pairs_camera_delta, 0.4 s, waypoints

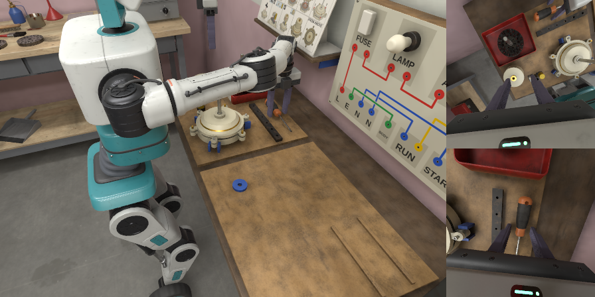R 210 -143 1075, 3 74 67, 95 -23 21, 52. L -43 -404 1053, 3 74 67, 8 67 -74, 56. Base. Camera 649, -2 -74 -67

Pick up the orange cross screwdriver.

R: position x=+0 y=+1 z=+1 rotation rx=+0.1 ry=+0.0 rz=-0.1 grip=-40 | L: position x=+0 y=+0 z=+0 | base forward=+0 left=+0 turn_left=+0.0
